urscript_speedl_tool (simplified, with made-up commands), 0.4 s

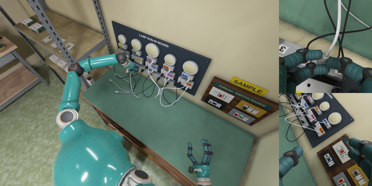R 240 765 179, 2 -7 100, 52 -85 -7, 79, tips 0 -48 146, 12 47 147, -12 48 147. L -108 846 790, 25 90 36, -95 15 29, 0, tips 0 9 130, 12 -12 132, -12 0 128. Base. Camera 1024, -6 83 55, 100 7 0

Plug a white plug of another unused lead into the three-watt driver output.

right: speedl(in_tool([0.000, 0.000, 0.000, 0.00, 0.00, 0.00]), a=5)
right: rq_move(94)
right: set_thumb([0.000, 0.000, 0.000])
right: set_index([0.000, 0.000, 0.000])
right: set_middle([0.000, 0.000, 0.000])
left: speedl(in_tool([-0.075, -0.027, -0.007, 0.04, -0.07, 0.04]), a=5)
left: rq_move(255)
left: set_thumb([0.000, 0.000, 0.000])
left: set_index([0.000, 0.000, 0.000])
left: set_middle([0.000, 0.000, 0.000])
set_base([0.000, 0.000, 0.000])
